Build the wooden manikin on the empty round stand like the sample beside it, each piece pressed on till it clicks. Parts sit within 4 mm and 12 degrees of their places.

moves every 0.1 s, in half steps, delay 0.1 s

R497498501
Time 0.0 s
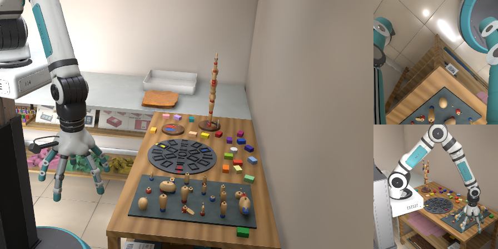C525 R434638455500600500526500597158t500410647i585472647m553573647r447573647l415472647e396490497

B504502500
B513509500
B525517500
B534523500
B539526500
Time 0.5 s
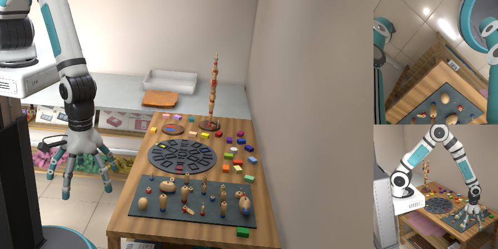C525 R444638459500600500526500597158t500410647i585472647m553573647r447573647l415472647e407490501

B539526500
B533522500
B523516500
B510507500
hold
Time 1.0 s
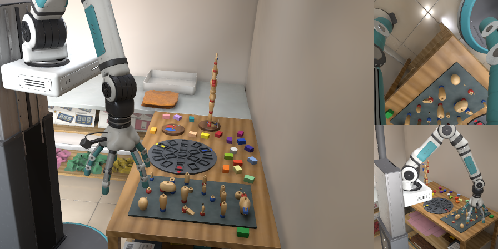C525 R462638466499600500526500597158t500410647i585472647m553573647r447573647l415472647e424490507

hold
hold
hold
hold
hold
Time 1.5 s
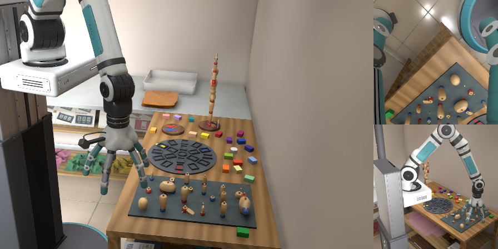C525 R461638465500600500526500597158t500410647i585472647m553573647r447573647l415472647e423490507

hold
hold
R498502499
R500512500e500514500
R499526502e499528502
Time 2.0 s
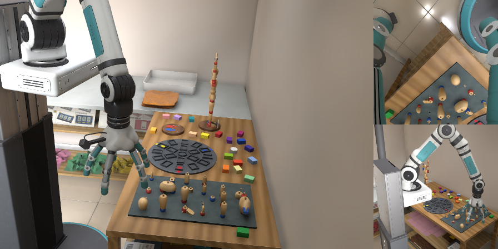C525 R461639465500600500526500597158t500410647i585472647m553573647r447573647l415472647e424492506

R497540503e500540500
R497550501e504546495
R498548499e504546495
R498540499e500540500
R497536501e499538502
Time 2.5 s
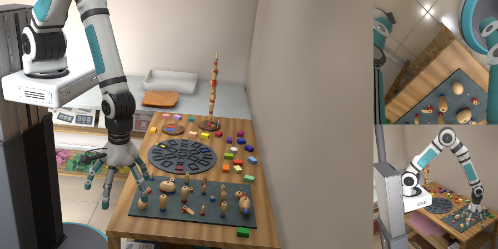C525 R461652465500600500526500597158t500410647i585472647m553573647r447573647l415472647e424503506

R497538501e500540500
R499538502e500540500
R499532502e498538504
R497520501e492528508
hold
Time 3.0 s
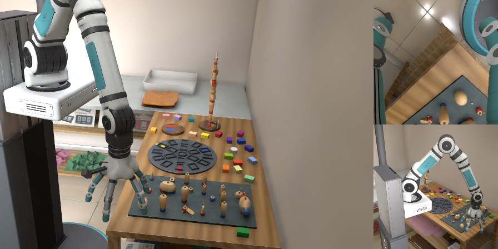C525 R461661465500600500526500597158t500410647i585472647m553573647r447573647l415472647e424513507

hold
R500498500
hold
hold
R511506509t500503500i497501500m498498500r502498500l503501500
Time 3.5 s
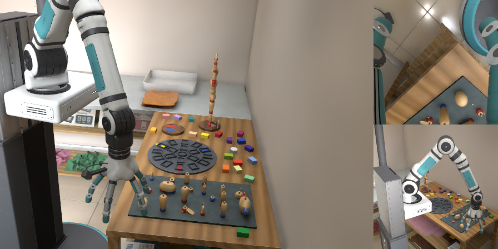C525 R461661465500600500526500597158t500410647i585472647m553573647r447573647l415472647e424513507

R530510517t500506500i494502500m496495500r504495500l506502500
R553514529t500509500i492503500m495493500r505493500l508503500
R572514540t500510500i491503500m494492500r506492500l509503500
R583514549t500509500i490503500m494492500r506492500l510503500
R589510551t500507500i490503500m494491500r506491500l510503500
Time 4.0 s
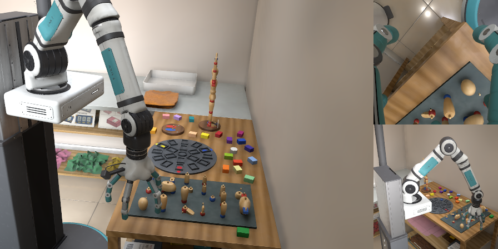C525 R477665473499600500526500597138t500423647i573476647m545563647r455563647l427476647e433518510

R591506552t500505500i490503500m494491500r506491500l510503500
R592502550t500505500i490503500m494491500r506491500l510503500
R592502550t500506500i490503500m494491500r506491500l510503500
R592500548t500507500i490504500m494491500r506491500l510504500
R592500548t500508500i489504500m493491500r507491500l511504500
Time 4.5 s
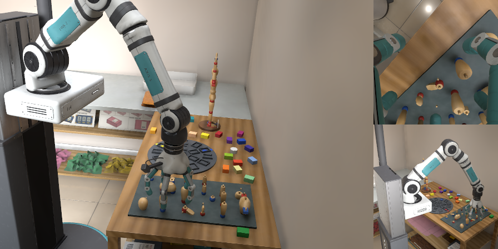C525 R503666487499600500526500597111t500432647i559481647m536549647r464549647l441481647e446525517

R593500547t500509500i489504500m493491500r507491500l511504500
R593500547t500509500i489503500m493491500r507491500l511503500
R596500546t500509500i489503500m493491500r507491500l511503500
R595500543t500508500i489504500m493490500r507490500l511503500
R592502540t500509500i489504500m493490500r507490500l511504500
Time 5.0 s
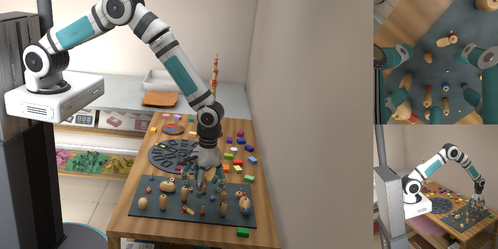C525 R529667500499600500526500597079t500446647i543486647m526536647r474536647l457486647e458536524

R583504534t500510500i489504500m493490500r507490500l511504500
R570506526t500511500i488504500m493490500r507490500l512504500
R549506517t500511499i488504499m493490499r507490499l512504499
R530504511t500511499i494502499m496495499r504495499l506502499
R514500504t500511500i494502500m496495500r504495500l506502500
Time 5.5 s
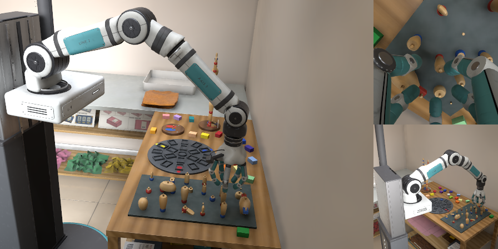C525 R547669507499600500526500597046t500462646i527492647m516522647r484522647l473491647e465548528

R503498499t500511500i496501500l504501500
Rt500511500i496501500m498497500r502497500l504501500
Rt500509496i485505493m491487493r509487493l515505493
Rt500501500i499500500m499499500r501499500l501500500
Rt500501501m501502501r499502501
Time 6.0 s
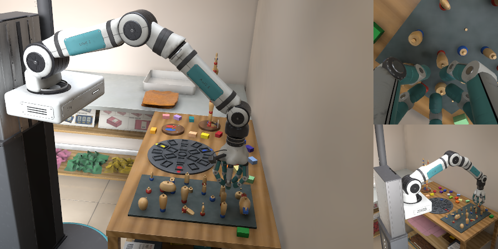C525 R547669507500600500526500597025t500476645i518494645m511515645r489515645l482494645e465548528

R496496498t500508497i491503495m494492495r506492495l509503495
Rt500499501i503499501m502503501r498503501l497499501
R496496498t500501500i499500500m500499500r500499500l501501500
R496498498t500496503i508498504m505507504r495507504l492498504
Rt500499501m503504502r497504502
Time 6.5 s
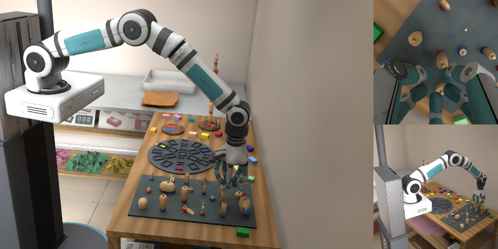C525 R547668507500600500526500597025t500477646i519494645m511516645r488516646l481494645e465548528

hold
Rt500499500i502499500m502502500r498502500l498499500
hold
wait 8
R484518502
R473538506
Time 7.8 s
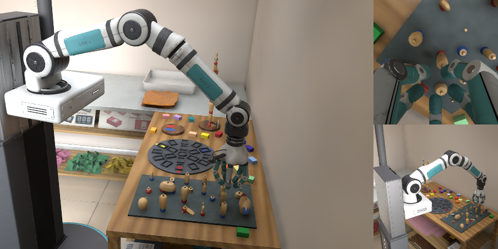C525 R547669507500600500526500597033t500476647i523493646m515519646r485519646l477493646e465548528

R481536505
R493524501
R498520499
R498524499
R498524499
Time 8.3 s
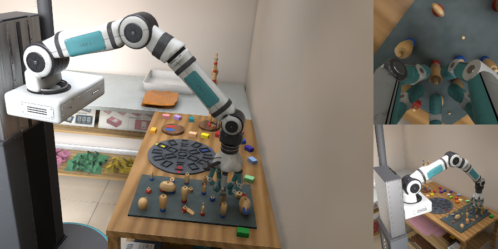C525 R544678508500600500526500597033t500476647i523493646m515519646r485519646l477493646e467552528

R496522498
R496516498
R498508499
R498502499
R498500499
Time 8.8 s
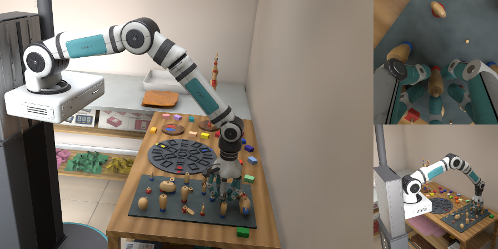C525 R544682508500600500526500597033t500476647i523493646m515519646r485519646l477493646e468554527

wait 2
Rt500502500i499500500m499499500r501499500l501500500
Rt500506500i496501500m497496500r503496500l504501500
Rt500509500i492503500m495494500r505494500l508503500
Rt500505500i490503500m494492500r506492500l510503500
Rt500505500i495502500m497496500r503496500l505502500
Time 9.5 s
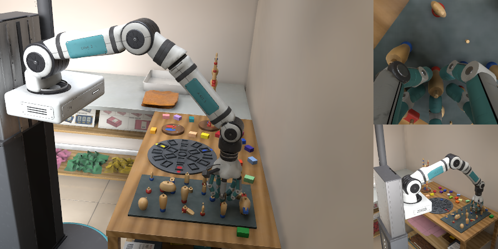C525 R544683508500600500526500597021t500482647i518494647m511516647r488516647l482494647e468555527

Rt500504500i495502500m497496500r503496500
Rt500505497i494502496m496495496r504495496l507502496
Rt500509495i487504492m492489492r508489492l514504492
R498496499t500513491i482506487m488484487r512484487l519506487
R498482499t500512493i483506489m489485489r511485489l518506489
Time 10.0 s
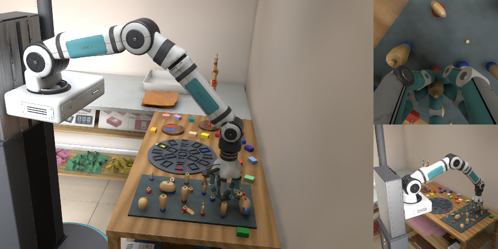C525 R544683508500600500526500597015t500485646i514495646m509513646r491513646l485495647e468554527

R496468498
R486462498501496498500
R471462496500492500500
R454462491500482500500
R437466484500470500500
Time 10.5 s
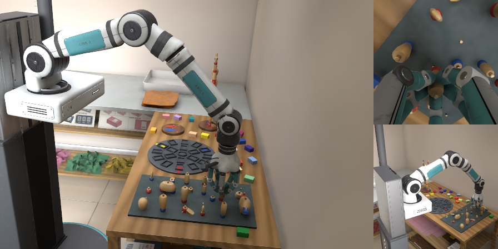C525 R540674507500600500521500598014t500485646i514495646m509513646r491513646l485495646e463544527

R426474479500466500500
R423484476500464500500
R424494474502464501500
R426502475501466503500
R433510478499474502500
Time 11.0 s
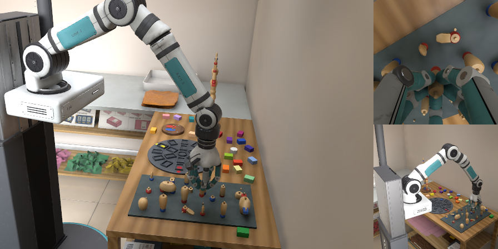C525 R520670501500600501489499599014t500485646i514495646m509513646r491513646l485495646e454531523

R445516481500484500500
R468518488500492500500i484506490l517507489
R487520494
R496514498
hold
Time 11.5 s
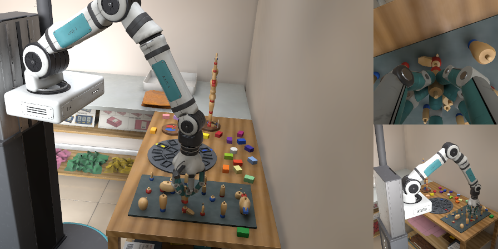C525 R511675498500600500478500598014t500485646i514495646m509513646r491513646l485495646e453531521

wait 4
R499498502
hold
hold
hold
R496502498501500498500
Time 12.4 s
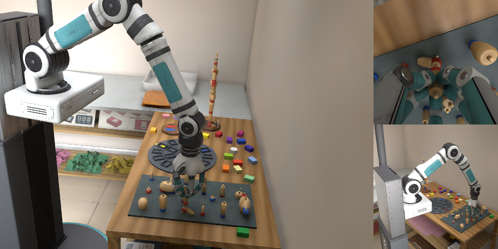C525 R511675498500600500478500598014t500485646i514495646m509513646r491513646l485495646e453531521

R496506498
R496508498499500497500
R498508499i485507490r510485489
R498510499
R498512499
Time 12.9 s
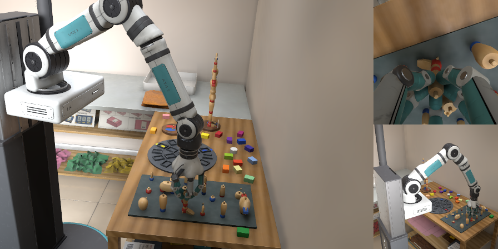C525 R511678498501600500478500598014t500485646i514495646m509513646r491513646l485495646e454533521

R497514501
R496516500
R493520501
R493522501
Ri484505490r510486490l517506490
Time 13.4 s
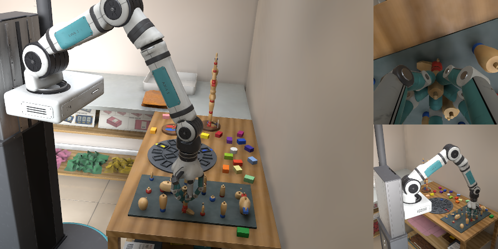C525 R511680498502600500478501598014t500486646i514495645m509513646r491512646l486495646e455534520

R493518501
R496508500
R498496499
R498488499
R498480499
R496478500
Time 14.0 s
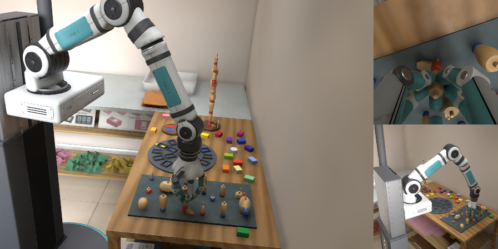C525 R511678498501600500478500598014t500485646i514495646m509513646r491513646l485495646e454532521

R497480501
R498488499
hold
hold
hold
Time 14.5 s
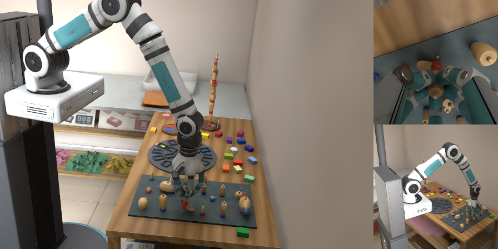C525 R511675498501600500478500598014t500485646i514495646m509513646r491513646l485495646e453531521

R498480499
R497458501500502500500
R489432506500510500500
R480416515502516501500
R475418533502524501500
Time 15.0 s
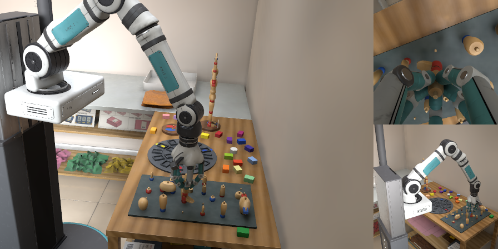C525 R509662500501600500485500599014t500485646i514495646m509513646r491513646l485495646e446522524

R472432549500530500500
R477450560500534500500
R481466564502536501500
R484478567501536503500
R486484568501534503500
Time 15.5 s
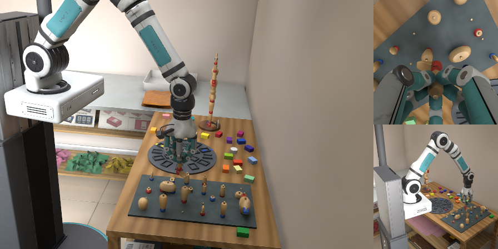C525 R503649518501600500520500598014t500485646i514495646m509513646r491513646l485495646e437511534

R488488569500536500500
R490492570500536500500
R491494570502536501500
R492496569502536501500
R492498569502536501500
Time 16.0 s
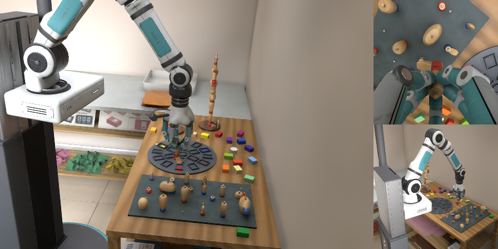C525 R501648535500600499548500587014t500485646i514495646m509513646r491513646l485495646e434508543

R494500569501536498500
R496502570501536498500
R496504570502536501500
R496506570502536501500
R496504570500536500500
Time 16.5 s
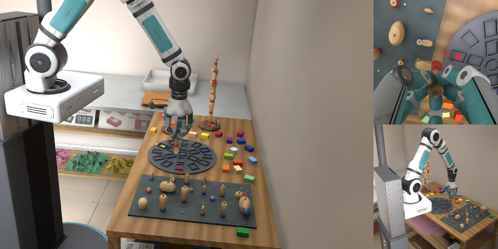C525 R500649555500600499575500566014t500485646i514495646m509513646r491513646l485495646e435508551

R496504570500536500500
R497506568502536501500
R499508569503536499500
R499508569501536498500
R497508568500536500500
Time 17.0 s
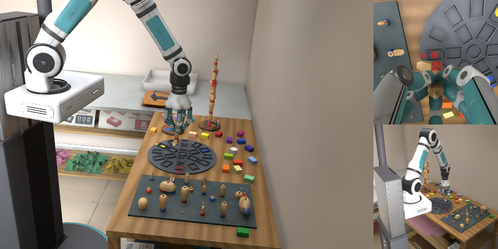C525 R500651575500600499593500537014t500485646i514495646m509513646r491513646l485495646e436510560

R497508568502536501500
R499510569502536501500
R499510569500536500500
R499510569500536500500
R499510569501536498500
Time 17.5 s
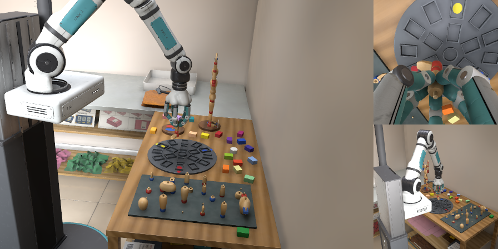C525 R500654594499600499600501503014t500485646i514495646m509513646r491513646l485495646e439514570

R497512568501536498500
R497512568500536500500
R499512569502536501500
R499512569503536499500
R497512568500536500500
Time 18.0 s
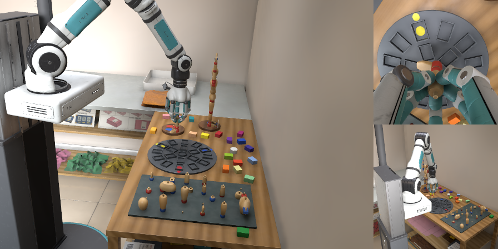C525 R500658614499600499595500469014t500485646i514495646m509513646r491513646l485495646e441520580

R497514568500534500500
R498514566501534498500
R498512566501536498500l518505489
R497512568500536500500
R496514570500536500500
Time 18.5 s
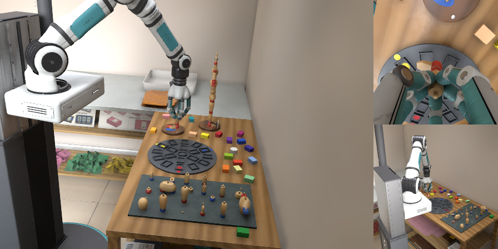C525 R500663633499600498580500440014t500485646i514495646m509513646r491513646l485495646e442528590

R494518576500536500500
R493520582500534500500
R492522590501528498500
R489522591501520498500
R486520579503512499500
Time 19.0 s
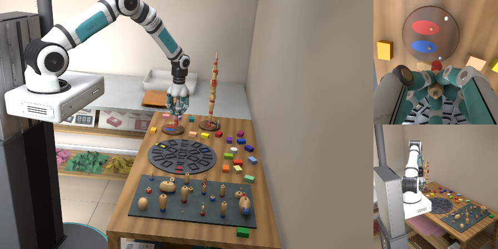C525 R498670658499600498559499419014t500485646i514495646m509513646r491513646l485495646e442540603

R485518559
R488518532
R493518512500500500500
R497510503
R498502499
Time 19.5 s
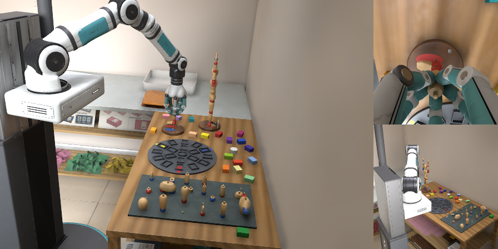C525 R496674665499600498558499418014t500485646i514495646m509513646r491513646l485495646e442547608

hold
Ri484506490m490486490l517507489
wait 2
R498502499502500501500
R498506499504502502500
R498508499
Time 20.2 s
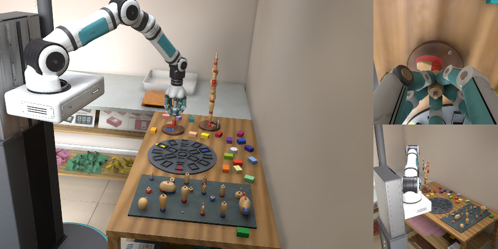C525 R496675665498600500557501418014t500485646i514495646m509513646r491513646l485495646e443548607

R498508499
R498508499
R496510498
R496514498
R495516496
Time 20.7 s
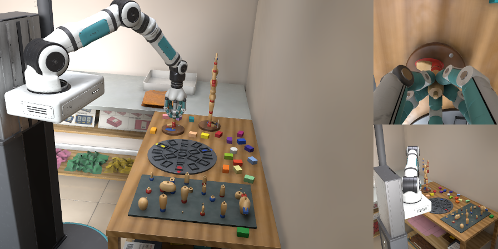C525 R496678665498600500557501418014t500485646i514495646m509513646r491513646l485495646e443550608

R496520494
R494524493
R493524495
R496520494
R498510495
R499498497
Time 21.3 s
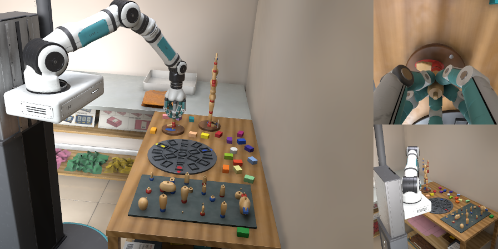C525 R496678665498600501557501418014t500485646i514495645m509512646r491512646l485495646e443550608

R499494497
R499492497
hold
R499492497
hold
hold
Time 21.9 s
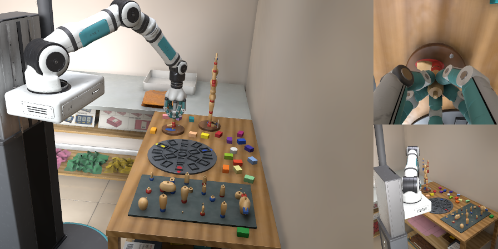C525 R496678665498600500557501418015t500485646i514495646m509513646r491512646l485495646e443549608

Rt500506497i491503495m495493495r505493495l509503495
Rt500501500i499500500m500499500r500499500l501500500
R499494497t500499500i501500500m500501500r500501500l499500500
Rm500501500r500501500
Rt500500499i500500499m500501499r500501499l500500499
Rt500500499i501500499m501501499r499501499l499500499
R498498499t500496499i504499499m503504500r497504500l496499499
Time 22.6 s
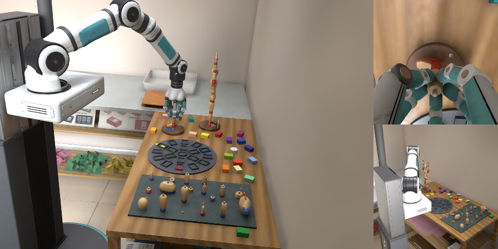C525 R496677665498600500557501418019t500482647i516494646m510514646r490514646l483494646e443549608

Rt500494500i507499500m504504501l494498500
Rt500494500i505499501m503504501r497504501
Rt500497500l497499500
Rl499500500
hold
R498486499
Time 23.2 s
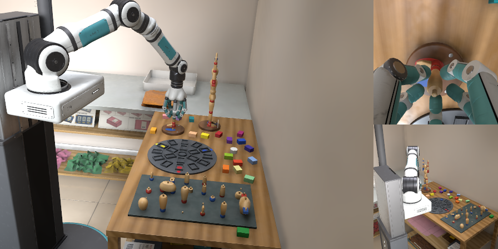C525 R496677665498600500557501418030t500476646i522493647m513519647r487519646l477492646e443549608

R498470499
R497458497
R498452495
R502458481
R509472458
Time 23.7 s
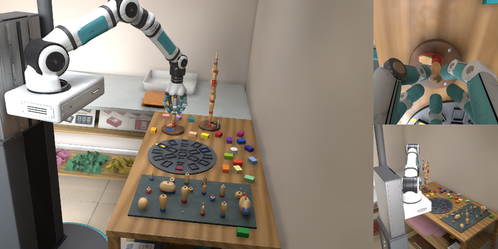C525 R496668665498600500557501418031t500476646i522493647m513519647r486519646l477492646e441542605

R515480430500502500500
R522482409
R524482399500504500500
R525484396498506499500
R525486396498508499500
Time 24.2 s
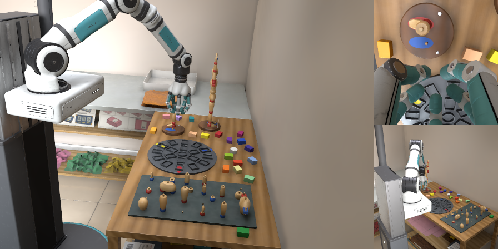C525 R503663640498600500554501416031t500476646i522493647m513519647r486519646l477492646e444532593

R525488396500508500500
R526490394500506500500
R526492394498506499500
R525494396498508499500
R527494396498508499500
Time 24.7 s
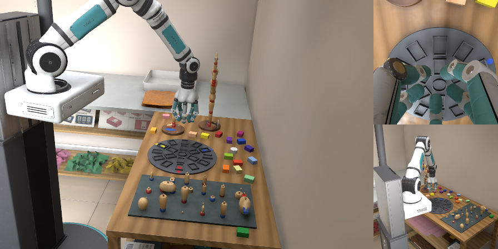C525 R510661614498600501549501413031t500476646i522493647m513519647r486519646l477492646e447526579

R526496394498506499500
R526498394498506499500
R528498394500508500500
R528500394500508500500
R525502396498508499500
